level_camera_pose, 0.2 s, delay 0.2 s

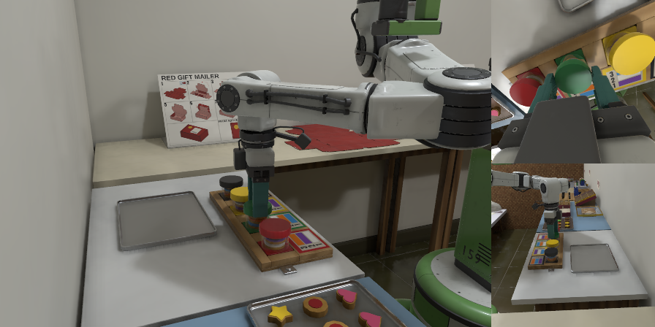R 21 305 710, 0 100 0, -12 0 99, 57. Base. Camera 372, 0 30 96, 100 1 0
R505576427500600500488500599057 B500500500

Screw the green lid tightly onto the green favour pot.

R505576427500600500554500584056
